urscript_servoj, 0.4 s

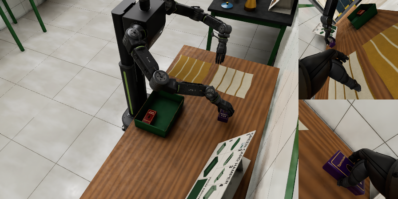R joints 65 35 -86 66 40 -34 49, 686 -214 869, 16 1 -99, 98 10 16, 54, tips 14 3 105, 18 70 105, 3 70 105, -11 70 102, -23 70 92. L joints 45 47 -49 93 89 -70 -50, 508 184 929, 0 0 -100, -18 98 0, 77, tips 13 6 105, 18 -84 106, 4 -84 106, -11 -85 102, -23 -84 88. Torso joints 780. Base. Camera 770 -1213 2075, -35 56 -75, 89 46 -7
servoj([1.1266, 0.6091, -1.4972, 1.1443, 0.6931, -0.5927, 0.8555]) # right
rq_move(83) # right
set_thumb([0.014, 0.003, 0.105]) # right
set_index([0.018, 0.070, 0.105]) # right
set_middle([0.003, 0.070, 0.105]) # right
set_ring([-0.011, 0.070, 0.102]) # right
set_little([-0.023, 0.070, 0.092]) # right
servoj([0.7835, 0.8276, -0.8622, 1.6224, 1.5492, -1.2131, -0.8699]) # left
rq_move(11) # left
set_thumb([0.013, 0.006, 0.105]) # left
set_index([0.018, -0.084, 0.106]) # left
set_middle([0.004, -0.084, 0.106]) # left
set_ring([-0.011, -0.085, 0.102]) # left
set_little([-0.023, -0.084, 0.088]) # left
set_torso([0.780])
set_base([0.000, 0.000, 0.0000])

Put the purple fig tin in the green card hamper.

servoj([1.1280, 0.6207, -1.4948, 1.1666, 0.6932, -0.6034, 0.8585]) # right
rq_move(129) # right
set_thumb([0.012, 0.043, 0.096]) # right
set_index([0.018, 0.048, 0.101]) # right
set_middle([0.003, 0.058, 0.103]) # right
set_ring([-0.010, 0.066, 0.102]) # right
set_little([-0.023, 0.068, 0.092]) # right
servoj([0.7831, 0.8282, -0.8622, 1.6237, 1.5487, -1.2126, -0.8694]) # left
rq_move(9) # left
set_base([0.000, 0.000, -0.0001])
